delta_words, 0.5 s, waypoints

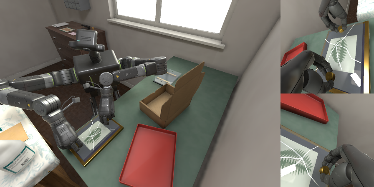R -300 573 273, -1 100 0, 66 0 -75, 16, tips 16 31 124, 24 61 125, 5 62 125, -9 41 57, -21 40 52. L -190 574 411, -1 100 0, -1 0 100, 16, tips 13 -31 124, 24 -62 125, 6 -61 124, -10 -41 58, -22 -41 52. Base. Camera 605, -1 68 73, 100 1 0

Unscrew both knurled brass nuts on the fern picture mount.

R up 1 near 2 ccw 55 close 15t501528489i497486495m500487494r499503499l500502498 L left 1 near 1 ccw 55 tipright 1 close 15t506475490i497515495m500511495r499497498l500499499 B500500500
